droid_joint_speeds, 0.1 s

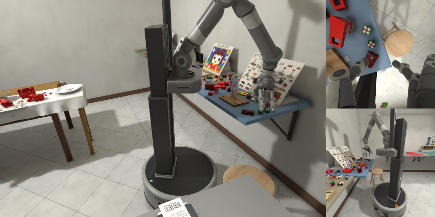R joints 11 29 8 117 -22 47 73, 503 -52 870, -11 -4 -99, 14 -99 3, 66, tips 0 -46 176, 30 122 159, 0 43 178, -30 122 159. Torso joints 745. Base. Camera 182 -1232 1427, -19 87 -45, 98 18 -7

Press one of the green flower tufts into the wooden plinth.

[-0.05, 0.30, 0.23, -0.29, -0.26, 0.10, -0.21, 0.57, 0.000, 0.000, 0.000, 0.000, 0.000, 0.000, 0.000, 0.000, 0.000, 0.000, 0.000, 0.000, -0.001, 0.000, 0.000, 0.00]
